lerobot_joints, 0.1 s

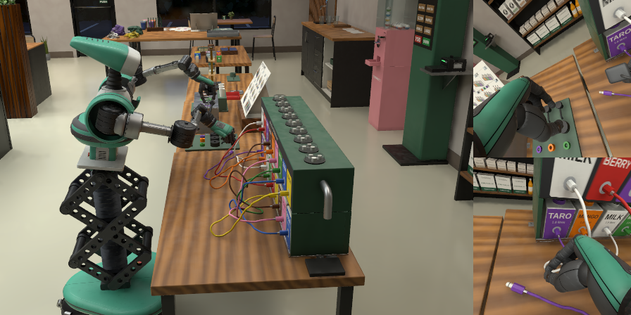R joints 81 -1 -85 80 26 -87 122, 562 155 94, 27 36 -89, 84 -54 4, 0, tips 15 40 124, 17 51 126, 6 44 68, -10 41 61, -21 40 55. L joints 115 84 -87 123 75 -81 49, 472 329 263, 1 0 -100, -99 -17 -1, 13, tips 15 -27 124, 15 -67 125, 6 -43 74, -10 -40 66, -22 -39 60. Torso joints 226. Base. Camera 309 -2096 875, 12 93 -36, 99 -13 -2
{"right_j1.pos": 80.5, "right_j2.pos": -0.8, "right_j3.pos": -84.9, "right_j4.pos": 80.5, "right_j5.pos": 25.5, "right_j6.pos": -86.6, "right_j7.pos": 121.9, "right_grip.pos": 0, "right_thumb_x.pos": 14.9, "right_thumb_y.pos": 39.7, "right_thumb_z.pos": 123.9, "right_index_x.pos": 17.5, "right_index_y.pos": 51.0, "right_index_z.pos": 125.6, "right_middle_x.pos": 6.4, "right_middle_y.pos": 44.2, "right_middle_z.pos": 67.9, "right_ring_x.pos": -9.6, "right_ring_y.pos": 40.9, "right_ring_z.pos": 60.7, "right_little_x.pos": -21.2, "right_little_y.pos": 40.4, "right_little_z.pos": 54.8, "left_j1.pos": 115.4, "left_j2.pos": 84.1, "left_j3.pos": -86.9, "left_j4.pos": 123.0, "left_j5.pos": 74.5, "left_j6.pos": -80.8, "left_j7.pos": 48.8, "left_grip.pos": 14, "left_thumb_x.pos": 15.1, "left_thumb_y.pos": -27.0, "left_thumb_z.pos": 124.2, "left_index_x.pos": 15.2, "left_index_y.pos": -67.2, "left_index_z.pos": 125.2, "left_middle_x.pos": 6.2, "left_middle_y.pos": -43.4, "left_middle_z.pos": 74.0, "left_ring_x.pos": -10.0, "left_ring_y.pos": -39.9, "left_ring_z.pos": 66.0, "left_little_x.pos": -21.5, "left_little_y.pos": -38.8, "left_little_z.pos": 59.8, "t1.pos": 226.0, "forward.pos": 0.0, "left.pos": 0.0, "turn_left.pos": 0.0}

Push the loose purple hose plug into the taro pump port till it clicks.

{"right_j1.pos": 78.6, "right_j2.pos": -5.5, "right_j3.pos": -87.1, "right_j4.pos": 73.5, "right_j5.pos": 22.6, "right_j6.pos": -83.2, "right_j7.pos": 125.1, "right_grip.pos": 0, "right_thumb_x.pos": 15.1, "right_thumb_y.pos": 44.1, "right_thumb_z.pos": 122.4, "right_index_x.pos": 17.7, "right_index_y.pos": 47.6, "right_index_z.pos": 124.5, "right_middle_x.pos": 6.4, "right_middle_y.pos": 44.3, "right_middle_z.pos": 67.9, "right_ring_x.pos": -9.7, "right_ring_y.pos": 40.7, "right_ring_z.pos": 60.9, "right_little_x.pos": -20.9, "right_little_y.pos": 39.9, "right_little_z.pos": 55.0, "left_j1.pos": 115.5, "left_j2.pos": 84.0, "left_j3.pos": -86.8, "left_j4.pos": 122.9, "left_j5.pos": 74.5, "left_j6.pos": -81.0, "left_j7.pos": 48.9, "left_grip.pos": 14, "left_thumb_x.pos": 14.9, "left_thumb_y.pos": -26.6, "left_thumb_z.pos": 124.2, "left_index_x.pos": 14.4, "left_index_y.pos": -67.5, "left_index_z.pos": 125.2, "left_middle_x.pos": 6.1, "left_middle_y.pos": -43.4, "left_middle_z.pos": 74.0, "left_ring_x.pos": -10.1, "left_ring_y.pos": -39.9, "left_ring_z.pos": 65.9, "left_little_x.pos": -21.3, "left_little_y.pos": -38.8, "left_little_z.pos": 59.9, "t1.pos": 225.6, "forward.pos": 0.0, "left.pos": 0.0, "turn_left.pos": 0.0}
